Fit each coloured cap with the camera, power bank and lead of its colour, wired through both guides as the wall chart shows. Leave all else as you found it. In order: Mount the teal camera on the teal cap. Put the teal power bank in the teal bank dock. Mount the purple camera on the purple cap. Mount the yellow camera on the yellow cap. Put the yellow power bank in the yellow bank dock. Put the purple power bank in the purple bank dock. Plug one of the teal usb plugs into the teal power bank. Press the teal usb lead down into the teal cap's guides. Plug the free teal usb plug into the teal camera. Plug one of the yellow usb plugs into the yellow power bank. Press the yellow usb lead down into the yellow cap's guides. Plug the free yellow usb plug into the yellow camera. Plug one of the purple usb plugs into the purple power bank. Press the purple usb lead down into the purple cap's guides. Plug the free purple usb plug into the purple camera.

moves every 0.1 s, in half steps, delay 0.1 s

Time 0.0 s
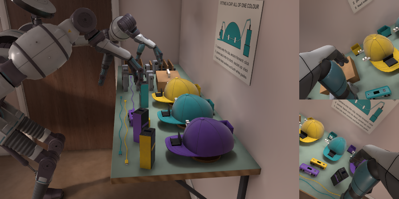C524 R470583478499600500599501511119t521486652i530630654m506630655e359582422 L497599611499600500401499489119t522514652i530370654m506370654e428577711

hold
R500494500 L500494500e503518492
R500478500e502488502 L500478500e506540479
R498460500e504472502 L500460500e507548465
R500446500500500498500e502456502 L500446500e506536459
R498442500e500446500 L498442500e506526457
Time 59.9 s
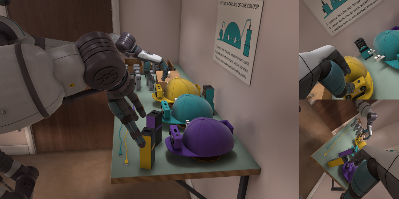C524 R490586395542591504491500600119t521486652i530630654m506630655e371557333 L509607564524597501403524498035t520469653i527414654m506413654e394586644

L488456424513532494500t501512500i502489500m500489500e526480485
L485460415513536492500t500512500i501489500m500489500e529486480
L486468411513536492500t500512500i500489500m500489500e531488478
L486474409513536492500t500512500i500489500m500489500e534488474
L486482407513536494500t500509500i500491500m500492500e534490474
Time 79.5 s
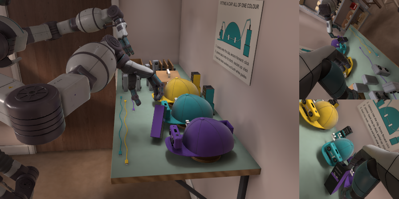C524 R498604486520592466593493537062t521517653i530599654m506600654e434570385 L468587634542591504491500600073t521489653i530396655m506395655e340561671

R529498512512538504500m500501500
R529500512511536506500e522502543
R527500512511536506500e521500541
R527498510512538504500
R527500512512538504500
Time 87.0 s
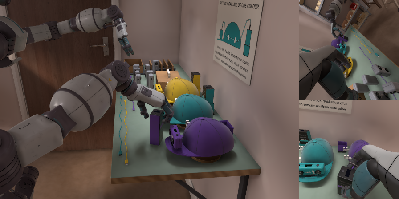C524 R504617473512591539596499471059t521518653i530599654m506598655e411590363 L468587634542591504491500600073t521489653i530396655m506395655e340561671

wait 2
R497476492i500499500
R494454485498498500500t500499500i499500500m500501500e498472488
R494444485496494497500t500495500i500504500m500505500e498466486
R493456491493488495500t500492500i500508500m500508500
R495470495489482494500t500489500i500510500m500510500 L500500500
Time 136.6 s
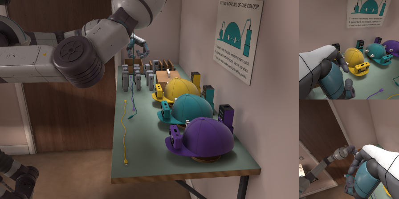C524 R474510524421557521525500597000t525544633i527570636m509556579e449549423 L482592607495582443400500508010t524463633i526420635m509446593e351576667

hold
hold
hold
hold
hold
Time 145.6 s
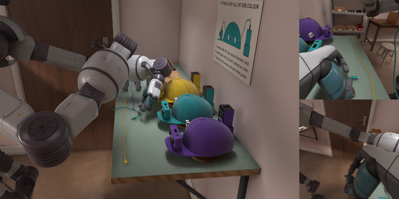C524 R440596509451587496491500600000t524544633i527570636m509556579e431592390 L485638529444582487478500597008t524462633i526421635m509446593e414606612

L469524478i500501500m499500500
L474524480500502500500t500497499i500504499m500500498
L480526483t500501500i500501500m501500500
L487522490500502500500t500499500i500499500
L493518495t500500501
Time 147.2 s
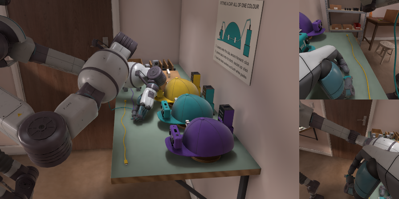C524 R440596509451587496491500600000t524544633i527570636m509556579e431592390 L479647524445582488480500598002t524458633i527425636m509446593e411611612

Lt500498500i500506500
Lt500498500
Lt500497500i501505500
Lt500500499i500502499
Lt501497497i501503497m500500498
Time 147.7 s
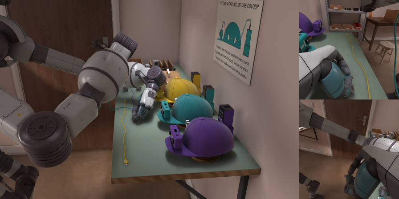C524 R440596509451587496491500600000t524544633i527570636m509556579e431592390 L479647524445582488480500598000t524456634i527430637m509446593e411611612

Lt501495496i501505496m500501496
hold
Lt501494498m500500496
Lm500500496
Rt501505498 Lm500500496
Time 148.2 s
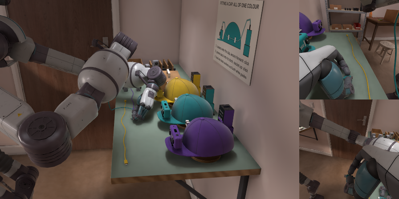C524 R440596509451587496491500600000t524544633i527570636m509556579e431592390 L479647525445582488480500598000t524457633i527430635m509446588e411611612

Lm500500496
Lt501493497i501506497m500500496
L500502500i501507497m500500496
Lt501492497m500500497
L500504500m500499497
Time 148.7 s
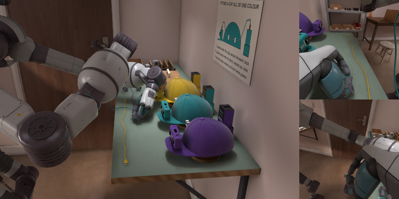C524 R440596509451587496491500600000t524544633i527570636m509556579e431592390 L479647525445582488480500598000t524457633i527430636m509446581e411611612

L500504500
L500506500m500498498
hold
hold
Lt501494497i501506497
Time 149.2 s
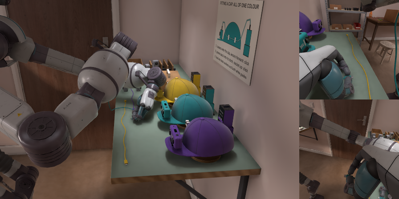C524 R440596509451587496491500600000t524544633i527570636m509556579e431592390 L479647525445582488480500598000t524456634i527430636m509444578e411612612

Lt501496498i501505498
Li501504498m500500501
L500504500t501497498i501503498m500501502
Lm500501504
L500502500t500498499i500502499m500501504
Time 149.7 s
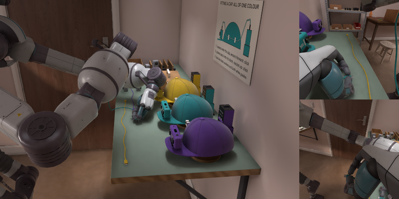C524 R440596509451587496491500600000t524544633i527570636m509556579e431592390 L479648525445582488480500598000t525456633i527430636m509445580e411612612

Lm500501504
Lm500500504
hold
Lm500500503
hold
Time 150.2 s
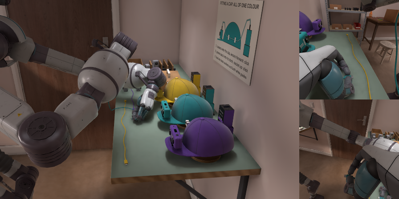C524 R440596509451587496491500600000t524544633i527570636m509556579e431592390 L479648525445582488480500598000t525456633i527430636m509446586e411612612

Lm500500502
Lt500496499i501505498m500500499
L500502500t500495498i501505497m500500496
Lt500494498
Li501505497m500500496
Lt501493497i501507497m500500496
Lt501492496i501508496
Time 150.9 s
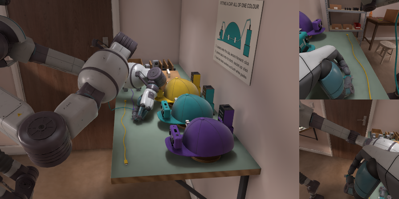C524 R440596509451587496491500600000t524544633i527570636m509556579e431592390 L479648525445582488480500598000t524456633i527430636m509446582e411612612

Lt501491496i502509495m500499497
Lt501490496i502510495
Lt501489495i502511494
L500500500t501488495
L500498500
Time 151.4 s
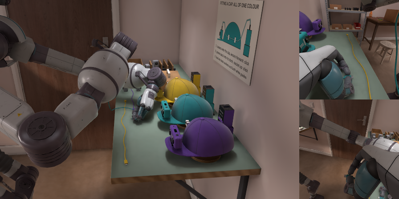C524 R440596509451587496491500600000t524544633i527570636m509556579e431592390 L479648525445582488480500598000t524456633i527430636m509445579e411612612

L500492500
L500484500
R496498501 L498472502501500496500
R493496505 L496458501501500492500
R487494508 L494440503502500488500
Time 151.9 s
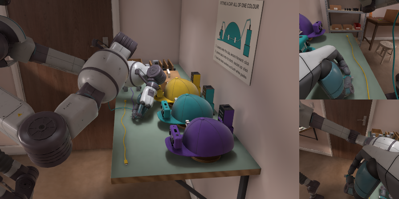C524 R440595509451587496491500600000t524544633i527570636m509556579e431592390 L479643525447584489480501598000t524456634i527430636m509445579e410610613

R482492512 L491426505500500482500
R480490515498500502500 L495414507501500476500e495462536
R479490519 L501406510502500472500
R477488521 L512402514502500470500
R477490523 L524406515503502466500
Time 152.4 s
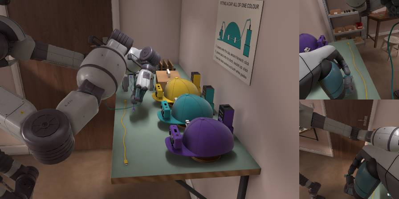C524 R435593513450586495491501600000t524544633i527570636m509556579e433591393 L479622527465593490480503598000t524456634i527430636m509445579e409601621

R476488525 L538406519503502464500
R478488529 L550406521505500462500e512448514
R478486529502500498500 L555410526503500460500e512448514
R478488529 L559410526503500460500e511450512
R480490528500500498500 L563418527503500460500
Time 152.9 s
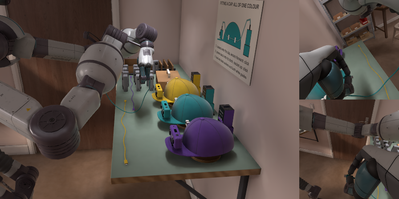C524 R429590520451587495490500600000t524544633i527570636m509556579e436591398 L493599532497600493483506598000t524456634i527430636m509445579e412589625

R484492528500500498500 L568426521503500460500
R493500525 L576446518506502458500
R503508523500500498500 L585464515506502458500
R511514520500500498500 L595480511504500458500
R518518519501500496500 L604494508504500458500e512500483
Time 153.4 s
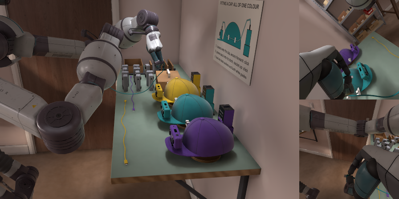C524 R428590526452588495490501600000t524544633i527570636m509556579e438590403 L514586537531595496486509599000t524456634i527430636m509445579e416584622

R522522517 L606504506504500458500
R524524515 L606508506504500458500
R530526514500500498500e503504508 L604518506503500460500
R537528513501500496500 L602524504505500462500
R545530510 L600532503505500464500
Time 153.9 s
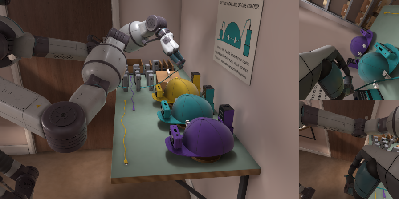C524 R435597530454589495490501600000t524544633i527570636m509556579e439592406 L542587539560580498490510599000t524456634i527430636m509445579e420587615

R550532507501500496500 L599540501503500464500
R554532503 L594546503503500466500e511530463
R552530503t501506497i501494496 L587550501502500470500t502488494i503513493
R544526504t501505498i501495497 L573546500501500476500
R536520505t501506498i501494497 L557550498502500482500
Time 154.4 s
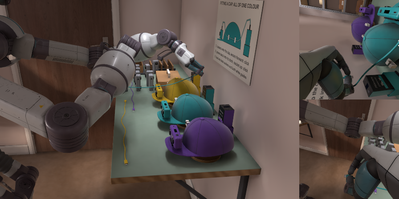C524 R447604531455589495490501600000t524544633i527570635m509556579e439594410 L565597539578562499493510599000t524456634i529431637m509445579e424593605

R528512504500500498500 L541544495502498486500
R518504502i501495498 L527538496
R512502500 L515530496
R506500501i501495497 L506520497
R504500501 L503514496
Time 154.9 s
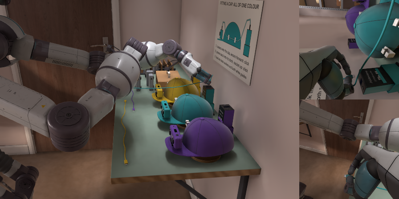C524 R452606531456590495490500600000t525544634i527570636m509556579e440594411 L572605538582557500493510599000t524456634i529431637m509445579e425596600

hold
hold
hold
hold
hold
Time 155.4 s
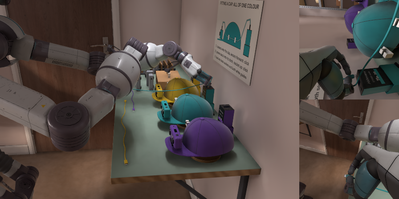C524 R452606532456590495490501600000t525544634i527570635m509556579e440594411 L572605538582557500493510599000t524456634i529431637m509445579e425597599

hold
hold
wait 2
L500502500499498490500
L502502500498494482500i500511494
L502506500499492478500t502489495i500510494
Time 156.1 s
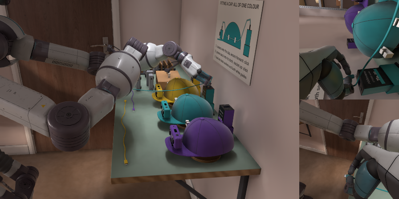C524 R452606531456590495490500600000t525544634i527570635m509556579e440594411 L572606538584554501493510599000t524456634i529431637m509445579e423599600

L504500501499492480500t502490495
L502502500500494486500i501510494
Lt502491496
Li501509495
hold
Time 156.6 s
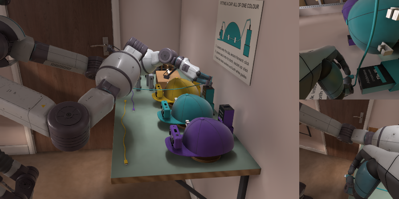C524 R452606532456590495490500600000t525544634i527570635m509556579e440594411 L573605538590544505489512599000t523456634i528431637m509445579e421604601

hold
L500504500
L498510498
L498512498
L498512498
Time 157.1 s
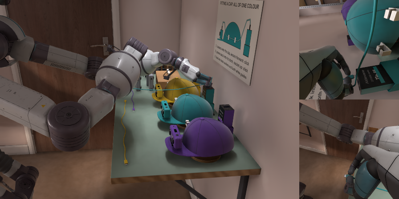C524 R452606532456590495490501600000t525544634i527570635m509556579e440594411 L573607538590544505489512599000t522456634i528431637m509445579e421604601

L500506500
hold
hold
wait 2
L500502500
L500504500
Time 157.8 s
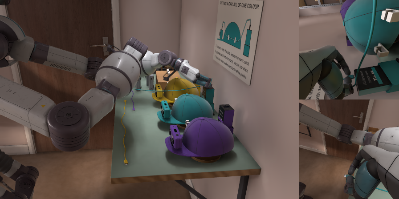C524 R452606532456590495490501600000t525544634i527570635m509556579e440594411 L573608538590544505489512599000t522456634i528431637m509445579e420605601

hold
hold
hold
hold
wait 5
Lt502494497i500505496m500500503
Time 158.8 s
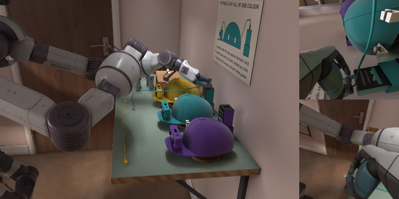C524 R452606532456590495490501600000t525544634i527570635m509556579e440594411 L573608538590544505489512599000t522456634i528431637m509445579e420605601

Rt501506497i501496498 Lt502499499i500499498m500502508
Lt502503499i499494498m500501509
Li499494499m499500508
Lt501504500m499499507
Lt500502500
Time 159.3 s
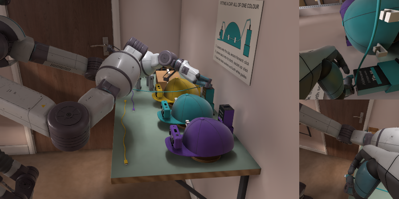C524 R452606532456590495490501600000t525544634i528570636m509556579e440594411 L573608538590544505489512599003t524459633i527424635m508446590e420605601

hold
hold
hold
hold
hold
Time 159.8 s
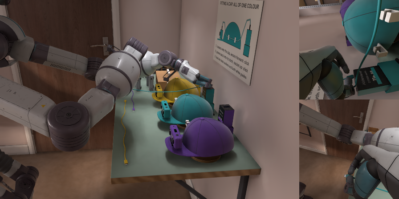C524 R452606532456590495490501600000t525544634i528570636m509556579e440594411 L573608538590544505489512599004t524459633i526424635m508445593e420605601

L504490503493508509500
L507480505487516518500
L513476506485520524500
L516488502485520524500
L512494502490514517500
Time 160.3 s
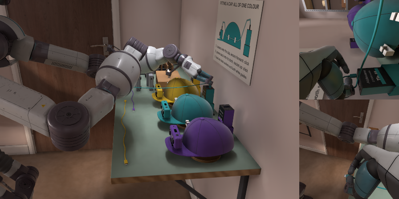C524 R452606532456590495490501600000t525544634i528570636m509556579e440594411 L574605538583556490498520598005t524459633i526424635m508445593e426598596

hold
hold
hold
hold
hold
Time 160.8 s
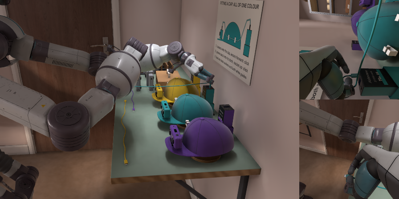C524 R452606532456590495490501600000t525544634i528570636m509556579e440594411 L575605538580558487500522598005t524459633i526424635m508445593e427596594

Lt500500501
hold
hold
hold
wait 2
Lt500496499i501503500
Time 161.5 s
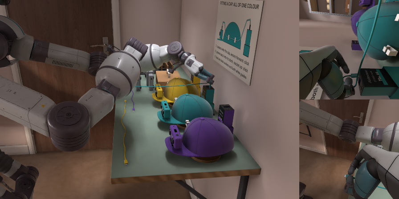C524 R452606532456590495490501600000t525544634i528570636m509556579e440594411 L575605538580558487500522598005t524459634i526424635m508445593e427596594

Lt500495499i501505500
hold
Lt500497500i500505500
Lt500497500i500505500
Li500505500
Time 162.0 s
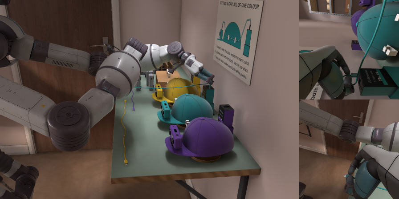C524 R452606532456590495490501600000t525544634i528570636m509556579e440594411 L575605538580558487500522598000t524454633i527430635m508445593e427596594

Lt500502500i501505500
Li501505500
Li501505499
Lt500499499i500502499
Lt500495498i500502498m500500499
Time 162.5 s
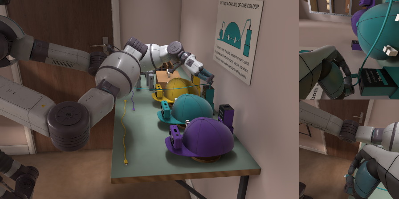C524 R452606532456590495490501600000t525544634i528570636m509556579e440594411 L575605538580558487500522598000t524457634i528435635m508445593e427596594

Lt500494498i500503498m500501496
hold
Lm500500496
Lm501500496
Lm501500496
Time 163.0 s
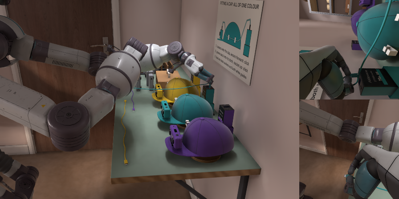C524 R452606532456590495490501600000t525544634i528570636m509556579e440594411 L575605538580558487500522598000t524455633i528436635m508446588e427596594

Lm500500496
Lm500500496
Lm500500496
hold
L500502498m500499498
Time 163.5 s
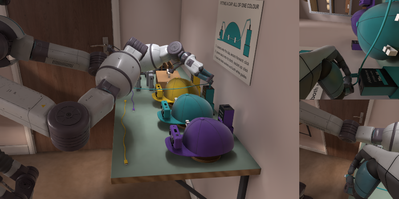C524 R452606532456590495490501600000t525544634i528570636m509556579e440594411 L575605538580558487500522598000t524455633i528435635m509446581e427596594

hold
Lm500499499
Lt501495498
Lt501494497i501505498m500500499
L500502500500498500500t501492497i501506497
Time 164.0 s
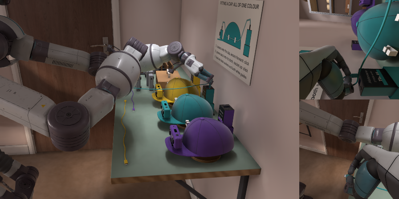C524 R452606532456590495490501600000t525544634i528570636m509556579e440594411 L575605538580558487500522598000t524455633i528436635m509445580e427596594

L500504500500488500500t501492496m500500499e492504517
L500508500500476498500t501491496i501507496
L500508500500468498500t502491496
R500500500 L500510498500466500500
L500510498500466500500
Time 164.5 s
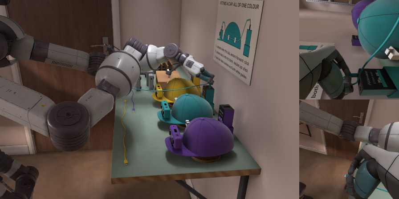C524 R452606532456590495490500600000t525544634i528570636m509556579e440594411 L575606539582558503481521596000t523453633i528436634m509445579e425597599

L500510498500468500500
L500514498500478500500
L500516500
L502520500
L502524502500500500500
